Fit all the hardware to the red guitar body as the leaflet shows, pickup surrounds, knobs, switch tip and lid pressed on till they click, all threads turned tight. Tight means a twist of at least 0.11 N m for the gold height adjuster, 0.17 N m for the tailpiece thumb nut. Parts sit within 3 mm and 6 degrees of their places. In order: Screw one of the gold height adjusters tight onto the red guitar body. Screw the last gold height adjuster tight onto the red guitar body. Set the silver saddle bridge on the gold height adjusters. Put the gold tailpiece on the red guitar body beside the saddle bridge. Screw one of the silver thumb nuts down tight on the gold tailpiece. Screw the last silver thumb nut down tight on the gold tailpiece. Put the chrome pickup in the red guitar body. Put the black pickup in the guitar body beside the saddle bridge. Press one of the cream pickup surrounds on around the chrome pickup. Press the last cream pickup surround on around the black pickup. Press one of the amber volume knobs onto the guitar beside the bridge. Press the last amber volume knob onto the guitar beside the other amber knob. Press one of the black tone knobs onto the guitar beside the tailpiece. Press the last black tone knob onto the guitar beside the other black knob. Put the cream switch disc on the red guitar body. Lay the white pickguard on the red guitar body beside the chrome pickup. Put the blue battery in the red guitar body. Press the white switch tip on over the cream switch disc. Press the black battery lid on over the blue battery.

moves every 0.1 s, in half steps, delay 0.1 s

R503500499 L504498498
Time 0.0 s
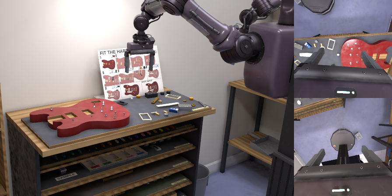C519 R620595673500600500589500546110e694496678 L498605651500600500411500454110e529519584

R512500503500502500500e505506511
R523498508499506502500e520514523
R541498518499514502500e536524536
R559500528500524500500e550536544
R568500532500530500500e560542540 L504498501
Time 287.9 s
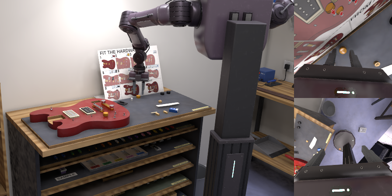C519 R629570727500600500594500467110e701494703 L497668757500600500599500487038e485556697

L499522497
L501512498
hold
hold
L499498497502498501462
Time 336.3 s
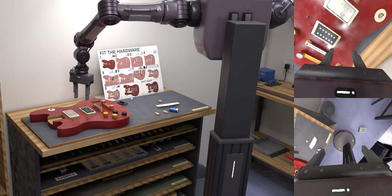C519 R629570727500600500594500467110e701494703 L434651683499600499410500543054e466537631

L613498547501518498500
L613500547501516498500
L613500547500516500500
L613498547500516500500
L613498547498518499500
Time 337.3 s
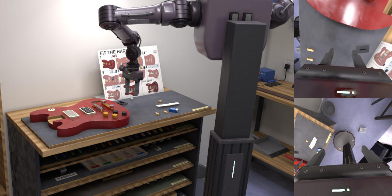C519 R629570727500600500594500467110e701494703 L495651710500600500428500570054e465549654

L612498549500518500500
L611498546500518500500
L612502545500516500500
L611506546500516500500
L607514546500514500500e564516606
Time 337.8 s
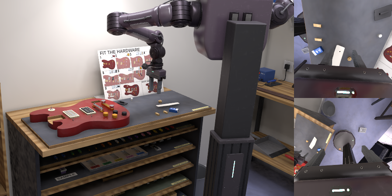C519 R629570727500600500594500467110e701494703 L526651724500600500440500580054e475558682

L595526538500512500500e565510593
L572532529
L540534515
L515526506501502498500
L503512499
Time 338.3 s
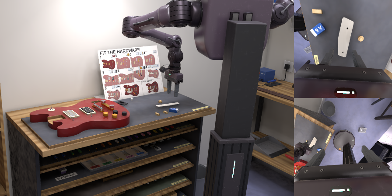C519 R630570727499600500594500467110e701494703 L546659732499600499446500584054e487563697

hold
L499500497
hold
hold
hold
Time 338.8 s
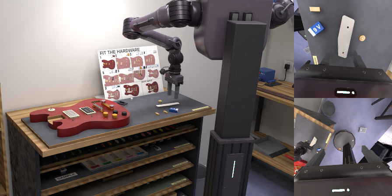C519 R629570727500600500594500467110e701494703 L546660732500600500447500585054e487563697

L497500498
L495500497
hold
hold
L499498497
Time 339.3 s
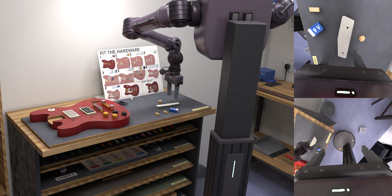C519 R629570727500600500594500467110e701494703 L545660732500600500447500585054e487563697

hold
L499512497
L498528499
L498540499
L500544500
L499538497
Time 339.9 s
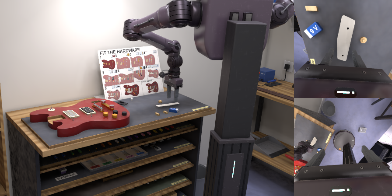C519 R629570727500600500594500467110e701494703 L545667732500600500447500585054e489567697

L499526497
L499514497
hold
hold
L501498498500500500484
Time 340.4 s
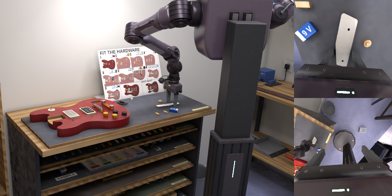C519 R629570727500600500594500467110e701494703 L545673732500600500447500585054e490568696

hold
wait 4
L499500497500500500494
hold
hold
hold
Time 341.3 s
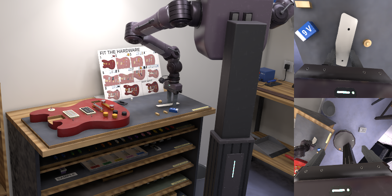C519 R629570727500600500594500467110e701494703 L545672732500600499447500585042e490568696

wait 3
L499484497
L499464497503500499500
L495438497e483468500
L488420489
L467418470
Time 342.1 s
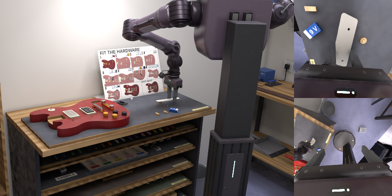C519 R629570727500600500594500467110e701494703 L544660731500600501447499585042e485562695

L443430449497498501500
L422454433498496499500
L411480425500496500500
L406494422500496500500
L409498421500496500500
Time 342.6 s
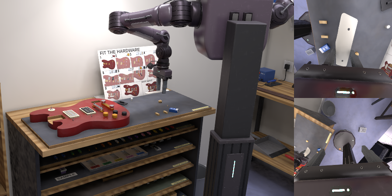C519 R629570727500600500594500467110e701494703 L523649714500600501444499583042e469553671

L410500422500496500500
L412500423499496502500
L412500423
L411498425500496500500
L412498423
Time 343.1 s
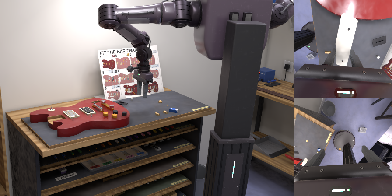C519 R629570727500600500594500467110e701494703 L498650693500600500441500581042e464541639

L410498422500496500500
L412500423500496500500e524464415
L411500425500496500500e528470423
L412498426502496501500
L412498423499496502500
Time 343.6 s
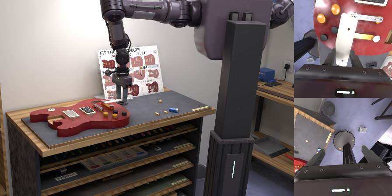C519 R629570727500600500594500467110e701494703 L472650672500600501439500579042e471531616

L412498423499496502500
L411498425
L412500423500496500500
L415502426e510496485
L426516435501498503500
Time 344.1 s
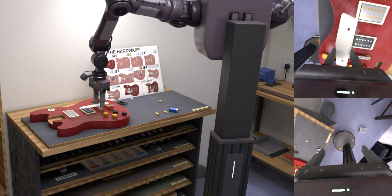C519 R629570727500600500594500467110e701494703 L448650651500600500436500577042e476526609

L441532448501498503500
L466536468
L487530487
L499516497
hold
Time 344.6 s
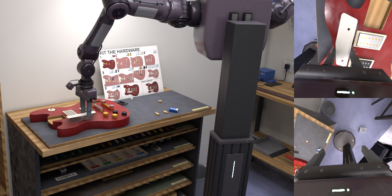C519 R629570727500600500594500467110e701494703 L438658644500600500435499576042e473529613

hold
hold
hold
hold
hold
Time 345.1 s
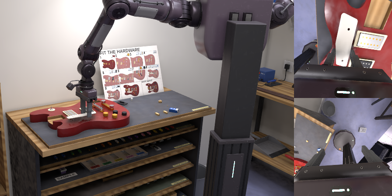C519 R629570727500600500594500467110e701494703 L439658644499600500435499576042e473529613

hold
hold
L503498499
L504500501498498499500
L504502501
L503506499
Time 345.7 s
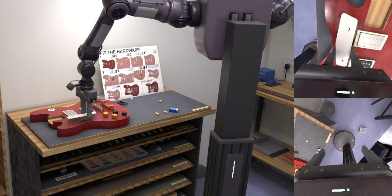C519 R629570727500600500594500467110e701494703 L439659644500600499435500576036e473529614

L503508499
L503506499
hold
hold
L503498499500500500520
hold
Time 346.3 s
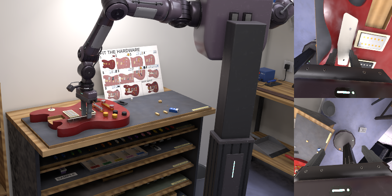C519 R629570727500600500594500467110e701494703 L439660645500600499435501576036e472530615

hold
hold
hold
L502498497
hold
L499498494500506500500
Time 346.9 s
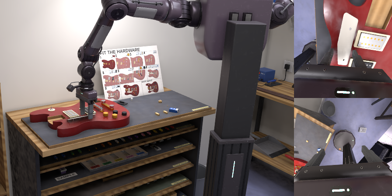C519 R629570727500600500594500467110e701494703 L439660644500600499435501576056e472530615

L496500492502514501500
L496504492502512501500
L497508493500506500500
L499506497
hold
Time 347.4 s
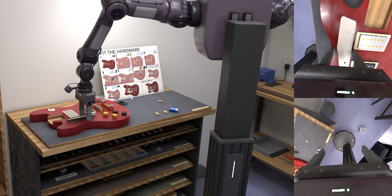C519 R629570727500600500594500467110e701494703 L438662643500600500441500581056e471530616

hold
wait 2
L504498498
L505498496
L504498493
L504498493
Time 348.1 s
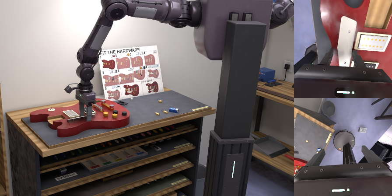C519 R629570727500600500594500467110e701494703 L438662643500600500441500581056e472530615

L506498494
hold
L503498495
hold
hold
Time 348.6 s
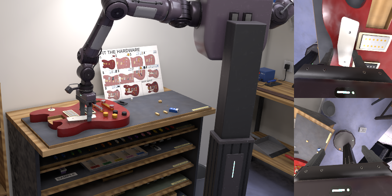C519 R629570727500600500594500467110e701494703 L439662642500600500441500581056e472530615

L504498498
hold
L502498497
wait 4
L504498498
hold
hold
hold
L502498497500502500506
hold
hold
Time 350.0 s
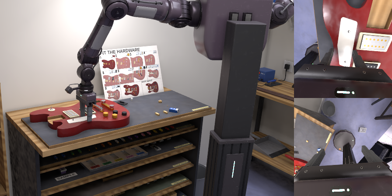C519 R629570727500600500594500467110e701494703 L439662642500600500442500581056e472529615

L504498498
hold
hold
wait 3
L502498501
hold
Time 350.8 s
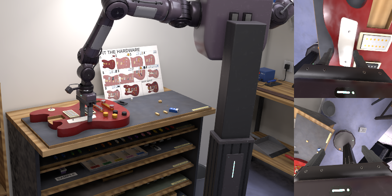C519 R629570727500600500594500467110e701494703 L439662641500600500442500581062e472529615

hold
hold
L502480497
L507460500501500503477
L532450514501502503500
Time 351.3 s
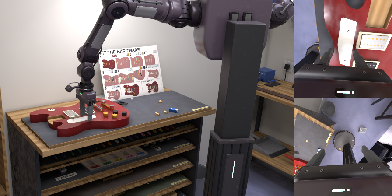C519 R629570727500600500594500467110e701494703 L439658642499600500442500581062e474527612

L560450533500508500500
L586468548500518500500e513486485
L601488558500526500500e502500497
L604498563500530500500e493508507
L605500562500530500500e486512517
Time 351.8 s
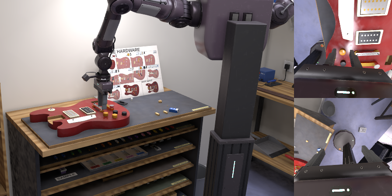C519 R629570727500600500594500467110e701494703 L462651656499600500458499591039e476524609

L608500561499530497500e479518531
L608500561501530498500e474524543
L608498561500530500500e470534552
L609498560500530500500e467544562
L608498561500530500500
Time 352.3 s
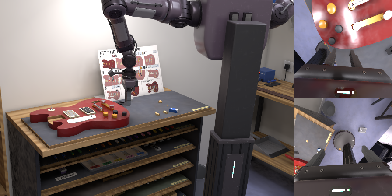C519 R629570727500600500594500467110e701494703 L491651673499600500485500599039e469532621

L605498562500528500500
L607500560500528500500
L607500560500530500500
L605500562500530500500
L607502560500530500500
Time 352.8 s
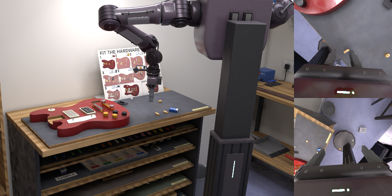C519 R629570727500600500594500467110e701494703 L520651690499600500513500599039e465550653

L607508560500530500500e541562646
L605518559500528500500e556554639
L588536548500520500500e560548608
L566552535500512500500
L535552516
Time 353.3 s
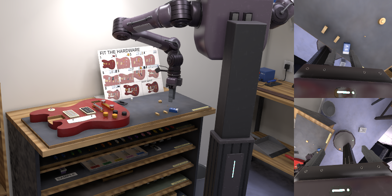C519 R630570727500600500594500467110e701494703 L545659705499600500534501594039e479565685

L511538502
L499520497
hold
hold
hold
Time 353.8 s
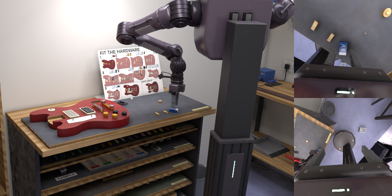C519 R629570727500600500594500467110e701494703 L546665706499600500535500594039e481567686

L501508498501500498500
L499518497
L499520497
L500516500500502500500
L499508497
